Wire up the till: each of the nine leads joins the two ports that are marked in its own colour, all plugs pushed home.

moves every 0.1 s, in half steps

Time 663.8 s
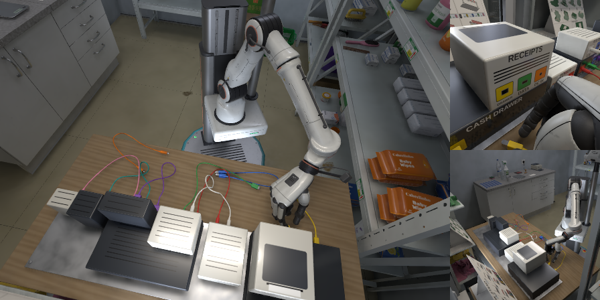C555 R567693305518587455407500463009t521545676i522588678m509562606r486557594l470555585e536594430

R498528497i500501500
R499514503
R499506503
hold
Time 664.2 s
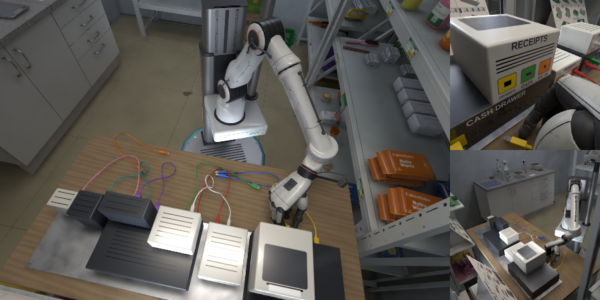C555 R567697304518587454407499463009t521545676i522588678m509562606r486557594l470555585e537595428

R497502502
hold
Ri501500500
R498498501
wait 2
R498496501i499501500
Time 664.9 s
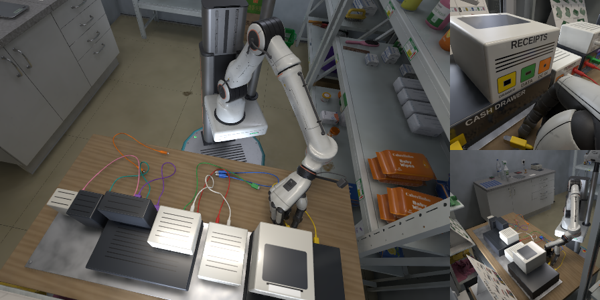C555 R567698304518587454407500463009t522545676i523588678m509562606r486557594l470555585e537595428

hold
hold
hold
Rt500505500i500496500
R499498503
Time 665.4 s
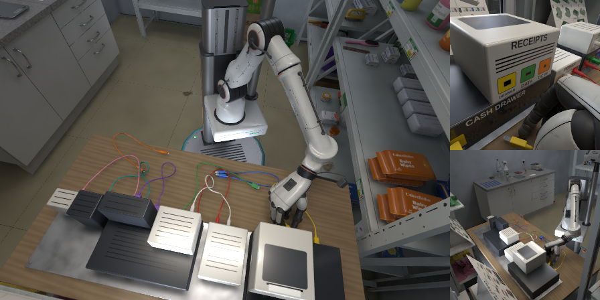C555 R567698304518587454407499463006t522547677i522586678m509562606r486557594l470555585e537595428

Ri500496500
Rt500504500i500495500
Rt499504500
Ri500495500
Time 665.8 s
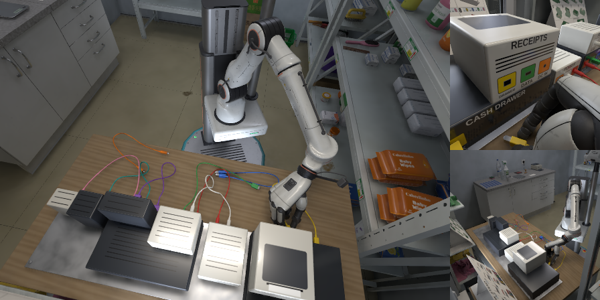C555 R567698304518587454407499463000t522551677i522582678m509562606r486557594l470555585e537595428

Rt500502499i501497499m500500499l501500499
Rt501507498i502491497m500500496r500500497l501500497
Rt501513496i502487495m500499495r500500496l501500496
Rt502515495i502486495m500500495r500500496
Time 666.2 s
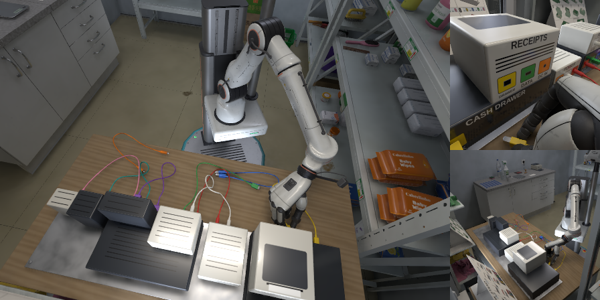C555 R567698304518587454407499463000t521552676i523580678m509562602r486557591l470556582e537595428

Rt502515495i502486495m500500495r500500496l501501496
Rm500500496r500500496
Rm500500496r500501496l501501497
Rm500500496r500501496l500501497
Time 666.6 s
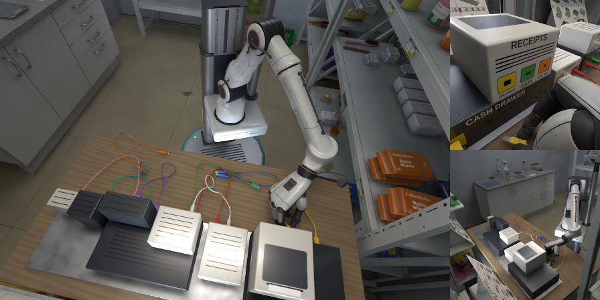C555 R567698304518587454407499463000t522553676i523580678m509563597r486557586l470557578e537595428

hold
R498482501t502516495i503484494m500500496r500501496l500501497
R498456501m500500496r500501496l500501497
R496448505501502490500m500500496l500501497
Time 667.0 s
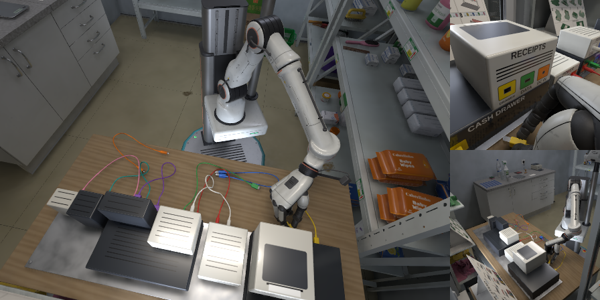C555 R567692304518587454407500463000t522553676i523580678m509563592r486558581l469558574e537594429

R494460506502506477500m500501497r499502498l500501498
R492478506504508471500
R489484505505508465500
R490486507505508465500m500500499r500502499
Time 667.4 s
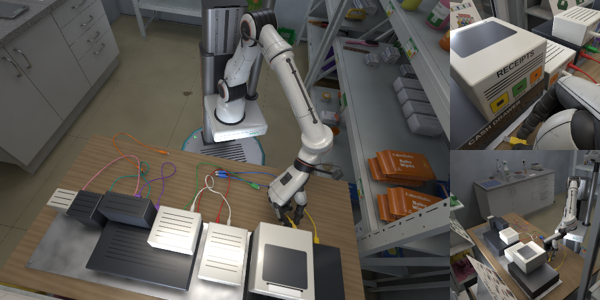C555 R567687305535582454407523470000t522553676i524580678m509564590r486560580l469559572e531591434

R491486508505510465500
R491488508505510465500
R491490508504510463500
R491492508505508465500
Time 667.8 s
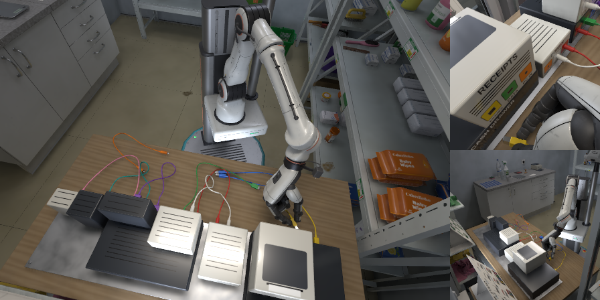C555 R566685306550573454413544477000t522553676i524580678m509564589r486561579l469559572e527590438

R491494508505508465500
R491492508505508465500
R492492510505510465500
R494494509505510465500
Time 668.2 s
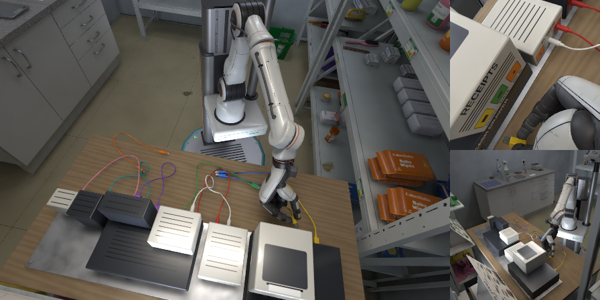C555 R566683308565558451429569486000t522553676i524580678m509564589r486561579l469559572e523588442

R494496509504508466500t503517494
R493496512504508466500
R495494511505508465500
R495496511505508465500
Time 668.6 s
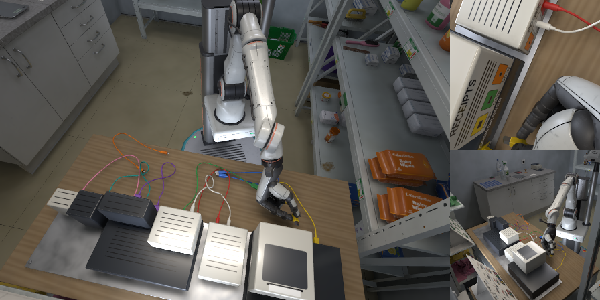C555 R565681309575541448448585493000t522553676i524580678m509564589r486561579l469559572e521588444

R495496511505508465500
R496496512505508465500
R498494511504508463500
R498494511504510463500
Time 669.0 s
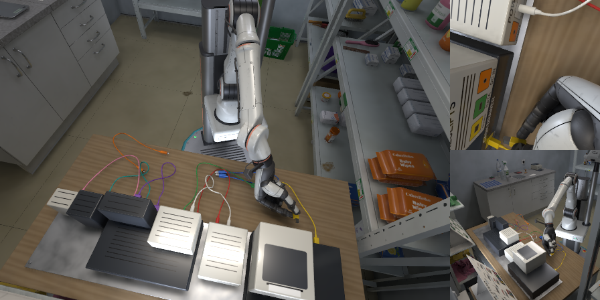C555 R565679311579523443472596499000t522553676i524580678m509564589r486561579l469559572e519588445

R496492512504510466500
R497490509504508466500
R496490508505508465500
R495492496504506471500
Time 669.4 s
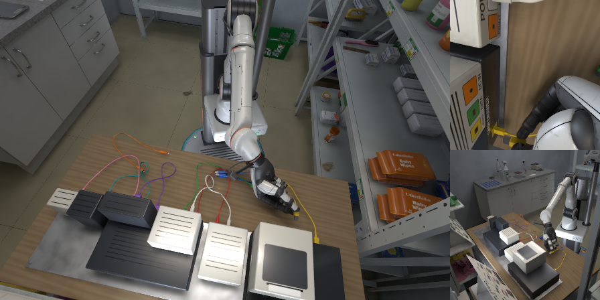C555 R564677313578507438494600504000t522553676i524580678m509564589r486561579l469559572e518588445

R493494483501504483500
R494496480
hold
hold
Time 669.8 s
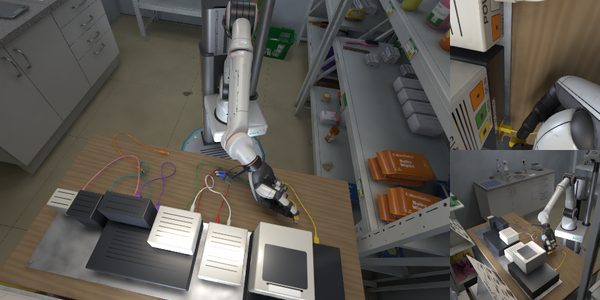C555 R563676309578501437501600504000t522553676i524580678m509564589r486561579l469559572e517588441

Rt503516495i502483494
hold
hold
R503498501
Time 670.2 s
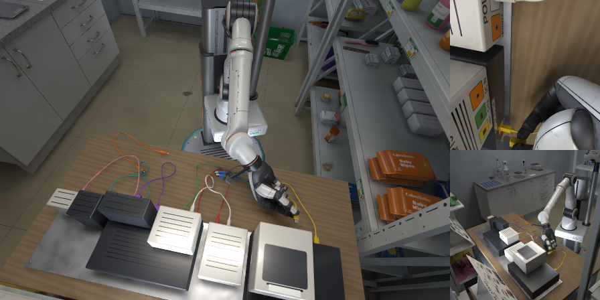C555 R563676309578502437501600504000t522553676i523580678m509564589r486561579l469559572e517588441

hold
hold
hold
R493500486
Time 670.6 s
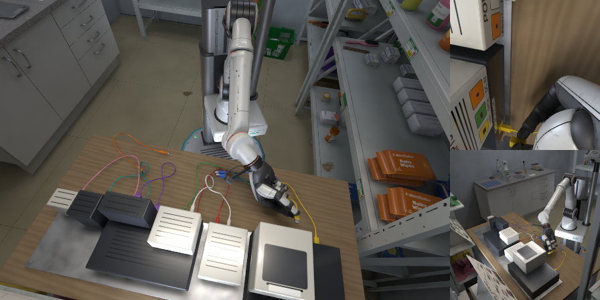C555 R564676309578502437501600504000t522553676i523580678m509564589r486561579l469559572e518588441

R487502470497502499500
R486504461
R489500466498502501500
R493498478
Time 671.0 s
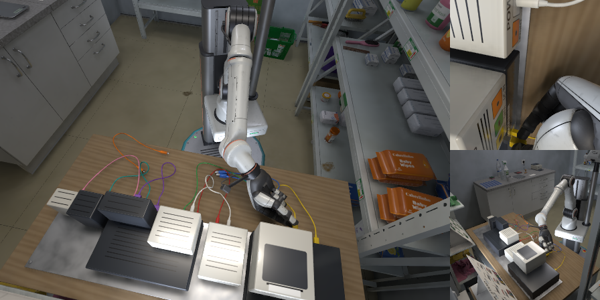C555 R561677301577501436501600503000t522553676i523580678m509564589r486561579l469559572e517590435

hold
hold
hold
hold
R500498500
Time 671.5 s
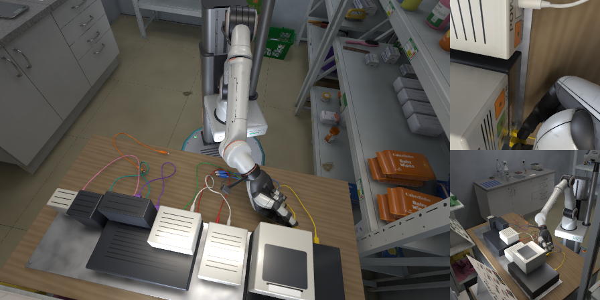C555 R561677301577501436501600503000t522553676i523580678m509564589r486561579l469559572e517590435

hold
R501498497
hold
R499498498
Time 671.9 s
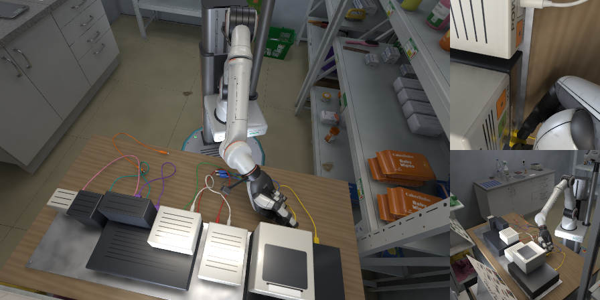C555 R561677300577501436501600503000t522553676i523580678m509564589r486561579l469559572e517590434

R499498498
hold
hold
R499498498
hold
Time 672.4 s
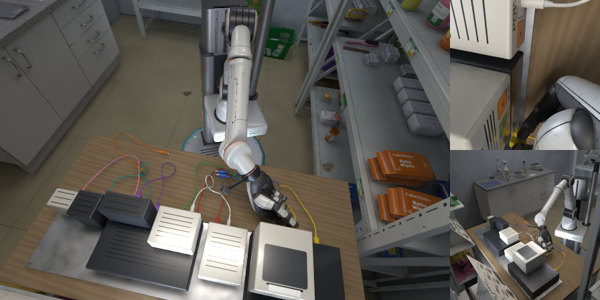C555 R561677300577501436501600503000t522553676i523580678m509564589r486561579l469559572e517590434

R498498497
hold
hold
R501498497
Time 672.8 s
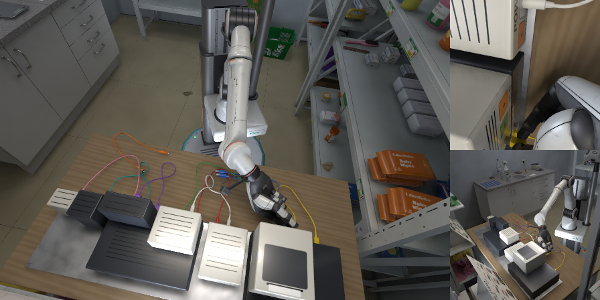C555 R561677300577501436501600503000t522553676i523580678m509564589r486561579l469559572e517590433

hold
hold
R499498496t504519494i503480493
R498498494502500499500t505524491i504475490
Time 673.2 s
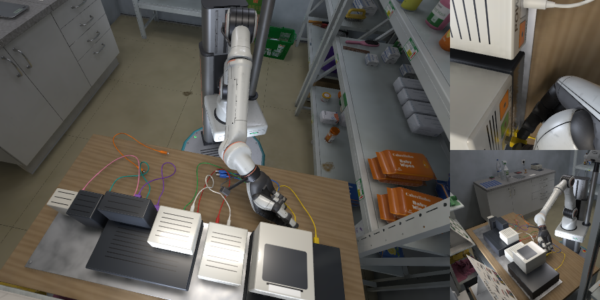C555 R561677299577501436501600503000t521553676i523581678m509564589r486561579l469559572e517590433

R497498492503498498500t505525491i505474489
R499496491504498499500i505473489
R498496489504498499500
R498496489504498499500
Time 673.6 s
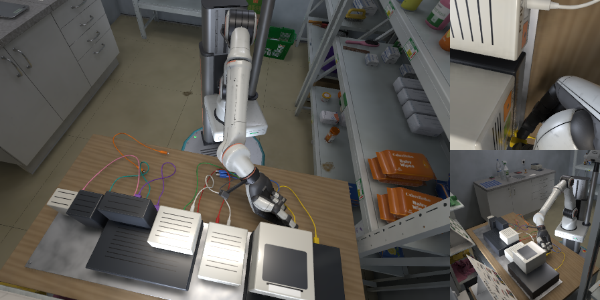C555 R560677298578503438501600506000t521554676i523580678m509564589r486561579l469559572e517591431

R498496489
hold
R499496491
hold
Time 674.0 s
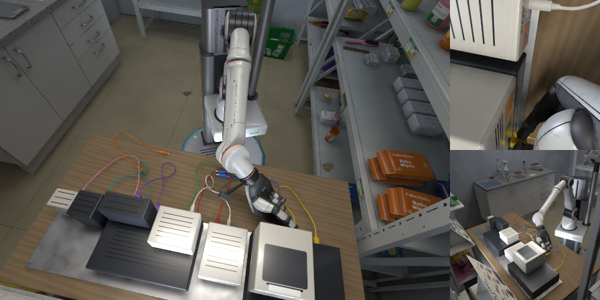C555 R560677298578503438501600507000t521554676i523581678m509564589r486561579l469559572e516591431

hold
R501496497t505519494i503479492
R501496502t502506498i501493498
Rt500499500i500501500
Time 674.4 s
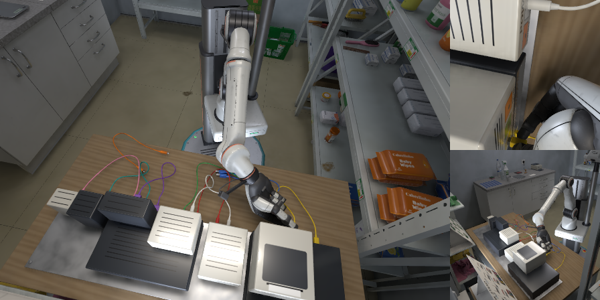C555 R560676298578503438501600507000t521553676i523581678m509564589r486561579l469559572e517591431

hold
Rt500499500i500502500
Rt500498500i500502500
Rt500494500i499505500m500499502r500499502l500499502
Rt501492500i499507499m500500503r500500505
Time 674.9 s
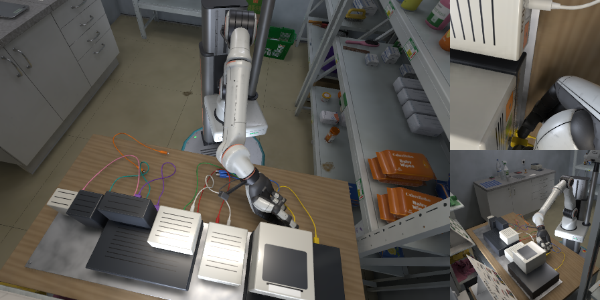C555 R560676298578503438501600507003t521550676i523585679m509563589r486561580l469559573e517591431

Ri499505499m500498510r500498505l501497507
Ri499502500m500499506r500495506l501499504
Rm500499510r500496506l502497505
Rm500500507r500498505l501498504
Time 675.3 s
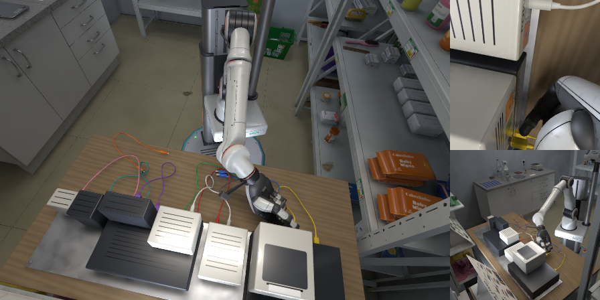C555 R560676298578503438501600507011t521544676i522591678m509562597r486557587l469557578e517591431

R499500503m500500507l501498504
R503498508502500506500r500500503
R507496510503500515500l500501502
R507492510502500525500r500501502
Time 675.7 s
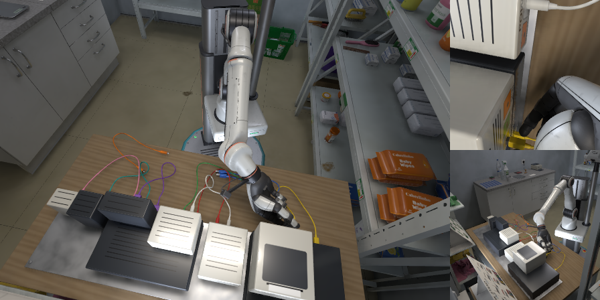C555 R561676299578506438498600508011t522544676i522590678m509561605r486556592l470554583e517591433

R506494508502500532500r500501502l500501502
R503492505502502535500
R506492506503502537500
R506492506503502537500
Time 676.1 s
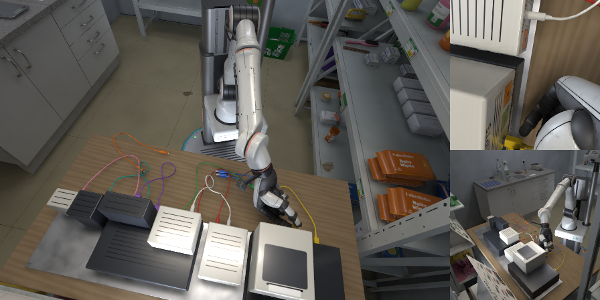C555 R562676300573528438472595509011t522544676i522590678m509561605r486557594l469555585e520589437

R506492506503502537500
R506492506502504535500
R506494506503504534500
R506494506503502537500
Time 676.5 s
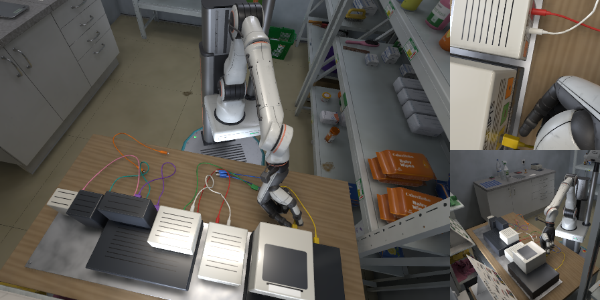C555 R562676301564544437451586511011t522544676i522590678m509561605r486557594l469555585e522589439

R508496504503502537500
R508496504502502535500
R508496504502504535500
R506496506502504535500
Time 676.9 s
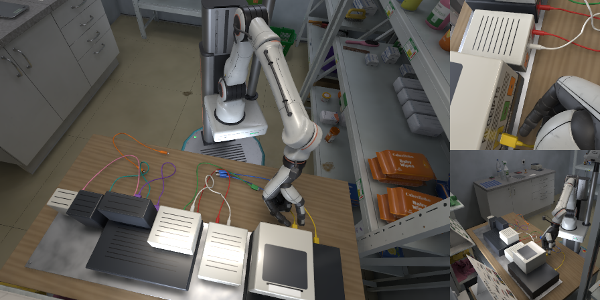C555 R563676302550561438430570512011t522544676i522590678m509561605r486557594l469555585e526590437

R509496506503502537500
R509496506502502535500
R508498504502504535500
R506500506503504534500
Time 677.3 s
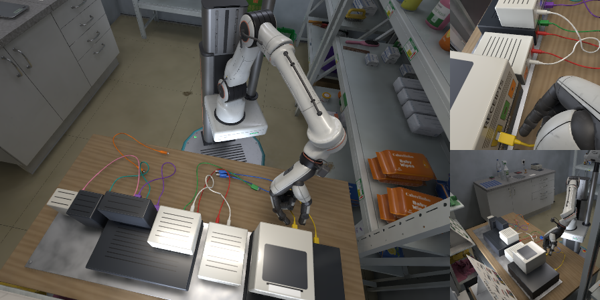C555 R564675303529573438413547515011t522544676i522590678m509561605r486557594l469555585e532592432

R509500506503502537500
R509498506503502537500
R509500506502502535500
R506502506502502535500
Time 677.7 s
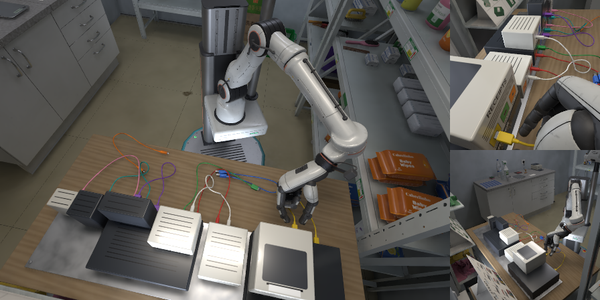C555 R565675304508579440404522516011t522544676i522590678m509561605r486557594l469555585e539596426

R507502507502502535500
R506502506501504526500
R503502505501502519500
hold
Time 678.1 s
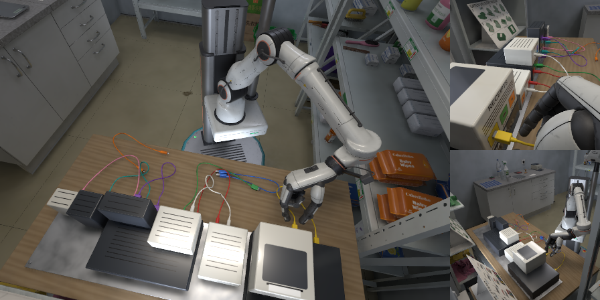C555 R565675304491580441402502517011t522544676i522590678m509561605r486557594l469555585e546600422

R499500503499502503500
hold
R498500501500500500500
Rt500501501i501496500
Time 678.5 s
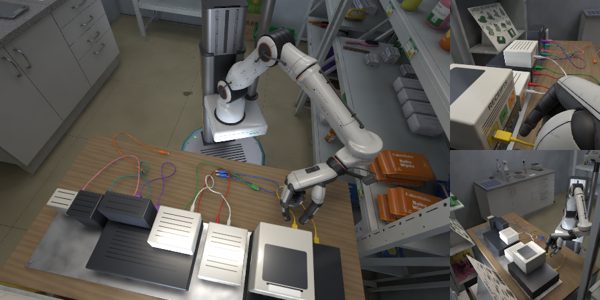C555 R566675305489580440402500518011t522544676i522590678m509561605r486557594l469555585e546600422

R495494496t500503501i501494500
R495492489501500502500t500504500i501494500
R494492492t500506500i500494500
R496496498t499505500i500494500
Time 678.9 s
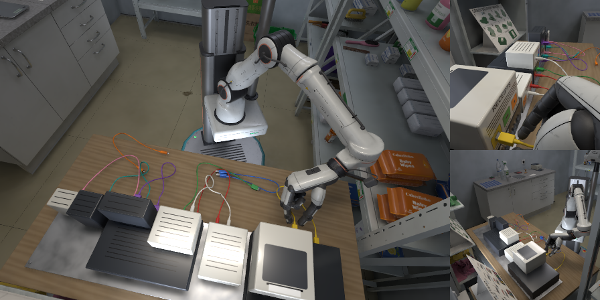C555 R565674303489580441402499518003t522548677i523583678m509561605r486557594l469555585e547601420

Rt500504500i501494500
Rt500505500i501494500
R497498499t500505500i501494500
R497498495t500505500i500499500
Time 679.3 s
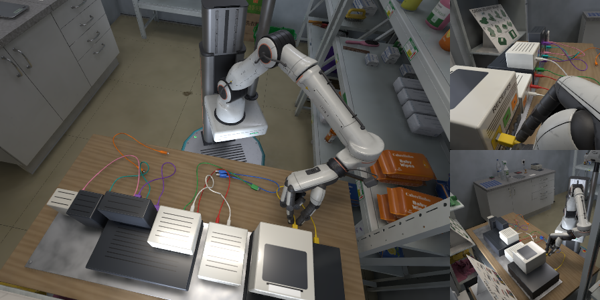C555 R565674303489580441402499518000t521553677i523577679m509561605r486557594l469555585e546601420

Rt501504499i501494498
R497500492t501511496i502486495m500500497r500501497l501501497
Rt502517494i503479493m500499495r500500496l501501496
R497498495t503519493i504478492r500500496
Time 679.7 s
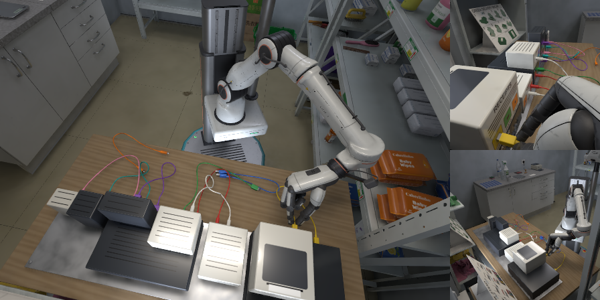C555 R565674302489580441402499518000t520555677i523577679m509561602r486557591l470556582e547601420

Rt503518494m500500495r500500496l501501496
Ri504479492m500500495r500500496
Rr500500496l501501497
R496498491500498500500m500500496r499501496l500501497
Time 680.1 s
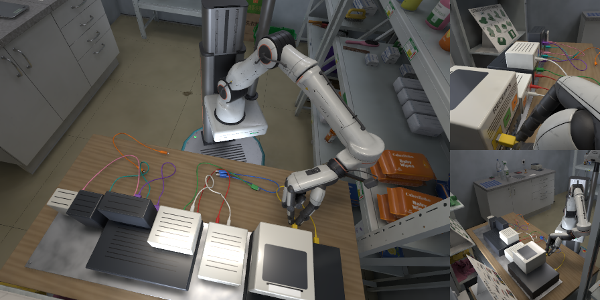C555 R565674303489580441402500518000t521555677i524576679m509561596r486557586l470557578e547601420

R496498486m500500496r499501496l500501497
R496500483500498500500
R496500483m500501497r500501496l500501497
R496498483
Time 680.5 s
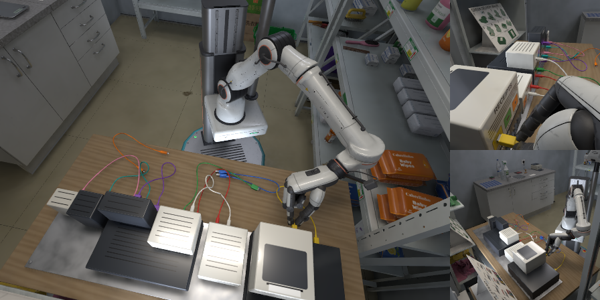C555 R564674302489581442402499519000t520555677i524576679m509561592r486558582l469559575e547602419

hold
R498500489500498500500m500502498r499502499l500500499
hold
hold
